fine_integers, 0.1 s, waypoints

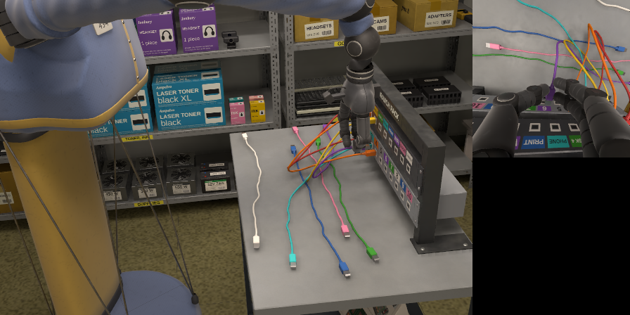R 814 -110 149, -3 12 -99, -40 91 12, 6, tips 0 -15 176, 15 13 178, -15 15 178. Base. Camera 882 -1335 802, -26 83 -49, 96 25 -7
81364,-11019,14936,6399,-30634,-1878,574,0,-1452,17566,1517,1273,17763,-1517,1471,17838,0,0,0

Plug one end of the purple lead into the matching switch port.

83694,-10204,8686,6376,-30698,-1871,8,0,-414,17121,1517,596,17463,-1517,298,17380,3,3,5
